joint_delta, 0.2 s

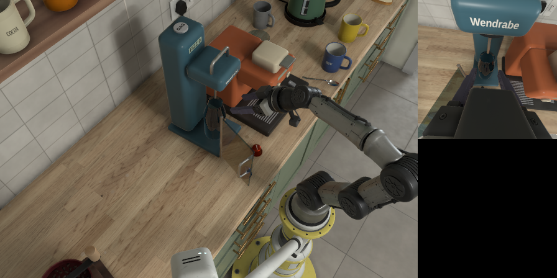R joints 19 -36 13 128 33 32 -43, 306 -33 238, 76 4 -65, 6 -100 0, 50. Camera -77 564 1109, 36 -42 -83, -78 -63 -1

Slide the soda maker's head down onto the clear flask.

R497500450449441552593460
